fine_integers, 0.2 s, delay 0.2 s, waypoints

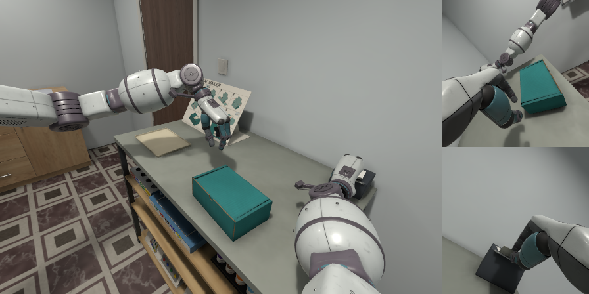R 1098 -264 98, 82 -1 -57, 57 0 82, 0, tips 22 50 152, 25 65 154, 9 55 79. L 795 111 157, 2 -11 -99, -16 98 -11, 11, tips 22 -36 153, 23 -81 154, 9 -54 93. Base. Camera 346 -378 509, 61 63 -48, 74 -67 5
109815,-26361,9818,16474,16375,8501,0,2177,4960,15186,2510,6472,15399,892,5487,7891,79537,11079,15672,-2486,31132,-1721,1092,2159,-3606,15272,2347,-8066,15449,874,-5409,9304,0,0,0

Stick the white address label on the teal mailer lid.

107683,-26390,15211,16420,16466,8494,0,2282,5884,14853,2703,5382,14982,890,5441,7942,79434,11081,15753,-2486,31125,-1716,1104,2153,-3661,15274,2343,-8087,15448,894,-5406,9327,0,-5,0
